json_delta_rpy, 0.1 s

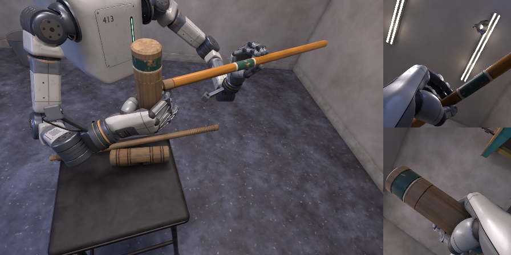R 397 -103 965, -27 92 27, 96 24 16, 3, tips 16 37 120, 21 64 124, 5 47 123, -12 55 120, -28 85 110. L 501 156 995, 78 -27 57, 56 -13 -82, 17, tips 15 -30 125, 20 -62 125, 4 -62 125, -12 -62 121, -27 -60 109. Camera 671 -355 1245, -38 56 -73, 75 66 12

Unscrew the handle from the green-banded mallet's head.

{"right": {"grip": 0.00}, "left": {"position": {"x": -0.5, "y": 0.3, "z": 0.5}, "rotation": {"roll": 1.1, "pitch": 3.7, "yaw": 0.1}, "grip": 0.01}}
